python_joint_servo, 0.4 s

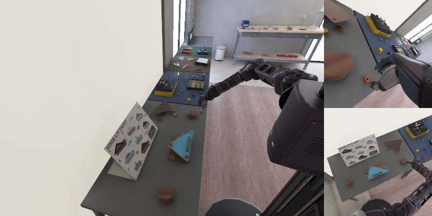R joints 68 71 -113 77 36 -33 97, 450 -503 803, 1 -1 -100, 71 -71 1, 32, tips 12 17 105, 20 61 106, 5 61 105, -8 33 55, -18 33 50. Torso joints 700. Base. Camera 276 492 1501, 37 -72 -59, -90 -43 -3
arm.servo_j([1.182, 1.241, -1.974, 1.336, 0.627, -0.579, 1.690])
arm.gripper.move(0.032)
arm.move_thumb(0.012, 0.017, 0.105)
arm.move_index(0.020, 0.061, 0.106)
arm.move_middle(0.005, 0.061, 0.105)
arm.move_ring(-0.008, 0.033, 0.055)
arm.move_little(-0.018, 0.033, 0.050)
torso.move(0.700)
base.move(0.000, 0.000, 0.000)

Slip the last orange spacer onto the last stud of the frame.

arm.servo_j([1.113, 1.175, -1.970, 1.231, 0.628, -0.518, 1.724])
arm.move_index(0.020, 0.062, 0.105)
arm.move_middle(0.005, 0.062, 0.105)
arm.move_ring(-0.008, 0.034, 0.055)
arm.move_little(-0.017, 0.032, 0.049)
